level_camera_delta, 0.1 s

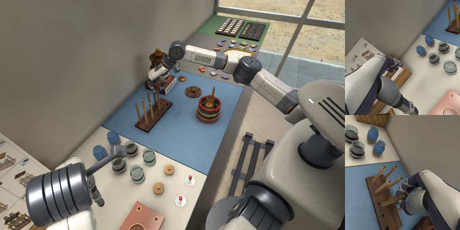R -92 587 709, 0 100 0, -99 0 -16, 4, tips 15 37 125, 24 57 126, 6 54 125, -10 41 61, -21 40 55. L -230 463 180, 0 100 0, 68 0 -73, 96, tips 15 12 123, 21 -106 124, 4 -106 125, -13 -107 122, -28 -104 102. Base. Camera 792, -2 74 67, 100 3 0

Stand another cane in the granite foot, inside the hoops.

R536456502500498500496t500503499i500498500m500499500r500500502l500499502 L501500500500500500500 B500500500
